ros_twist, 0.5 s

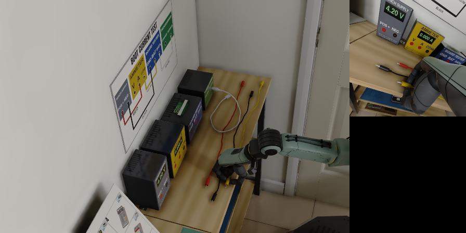R 434 217 -3, 0 14 -99, 100 -3 0, 5, tips 22 39 129, 24 73 131, 8 52 89, -13 48 80. Base. Camera -58 1184 1389, 42 -58 -70, -85 -51 -8

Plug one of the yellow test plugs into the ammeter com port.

twist: {linear: {x: 0.000, y: 0.001, z: 0.000}, angular: {x: 0.00, y: 0.00, z: 0.00}}
gripper: {position: 0.000}
thumb: {thumb_x: 0.000, thumb_y: 0.008, thumb_z: 0.000}
index: {index_x: 0.000, index_y: -0.010, index_z: 0.000}
middle: {middle_x: 0.000, middle_y: 0.000, middle_z: 0.000}
ring: {ring_x: 0.000, ring_y: 0.000, ring_z: 0.000}
cmd_vel: {linear: {x: 0.000, y: 0.000}, angular: {z: 0.000}}
